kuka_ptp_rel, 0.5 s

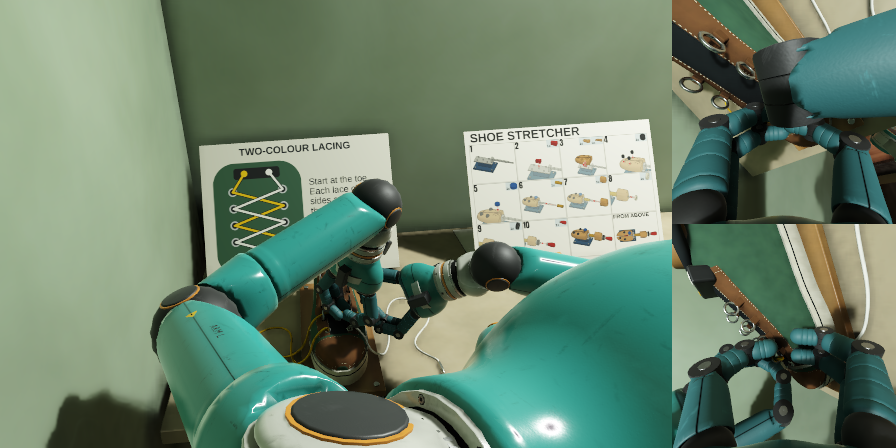R joints 38 46 -37 119 30 -48 -150, 522 -71 88, 68 54 -50, -42 -27 -87, 13, tips 0 -15 130, 12 14 130, -12 14 130. L joints 84 20 -61 85 53 -99 95, 518 -25 91, 32 9 -94, -88 -34 -33, 0, tips 0 8 129, 12 -5 131, -12 -2 130. Torso joints 471. Base. Camera -125 320 613, 79 -42 -44, -49 -87 -5

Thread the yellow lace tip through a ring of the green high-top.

R: PTP_REL {A1 1.68, A2 -4.36, A3 -0.45, A4 0.97, A5 -3.57, A6 -9.46, A7 5.57}
R: GRIP(12.8)
L: PTP_REL {A1 0.01, A2 -0.03, A3 -0.01, A4 -0.05, A5 0.00, A6 0.01, A7 -0.01}
